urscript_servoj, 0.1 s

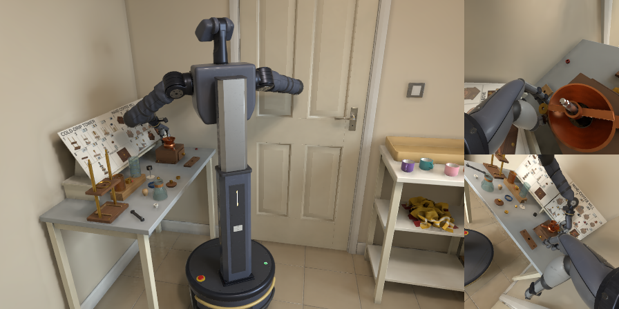R joints 61 60 -71 133 82 -58 -11, 360 -111 1047, 0 0 -100, 18 98 0, 96, tips 15 -12 123, 21 106 124, 4 106 125, -13 107 122, -28 104 102. L joints 40 44 -52 75 74 -47 -25, 592 261 865, -2 -1 -100, -76 65 1, 18, tips 8 -29 124, 30 -57 126, 12 -65 125, -10 -42 62, -21 -41 56. Torso joints 806. Base. Camera -1478 403 1541, 89 -26 -36, -29 -96 -3
servoj([1.0582, 1.0415, -1.2403, 2.3193, 1.4239, -1.0176, -0.1983]) # right
rq_move(0) # right
set_thumb([0.015, -0.012, 0.123]) # right
set_index([0.021, 0.106, 0.124]) # right
set_middle([0.004, 0.106, 0.125]) # right
set_ring([-0.013, 0.107, 0.122]) # right
set_little([-0.028, 0.104, 0.102]) # right
servoj([0.6943, 0.7650, -0.9094, 1.3141, 1.2840, -0.8135, -0.4381]) # left
rq_move(208) # left
set_thumb([0.008, -0.029, 0.124]) # left
set_index([0.030, -0.057, 0.126]) # left
set_middle([0.012, -0.065, 0.125]) # left
set_ring([-0.010, -0.042, 0.062]) # left
set_little([-0.021, -0.041, 0.056]) # left
set_torso([0.806])
set_base([0.000, 0.000, 0.0000])

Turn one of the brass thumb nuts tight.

servoj([0.6944, 0.7647, -0.9097, 1.3133, 1.2843, -0.8138, -0.4390]) # left
rq_move(190) # left
set_thumb([0.012, -0.025, 0.124]) # left
set_index([0.030, -0.062, 0.126]) # left
set_middle([0.007, -0.068, 0.125]) # left
set_base([0.000, 0.000, -0.0002])
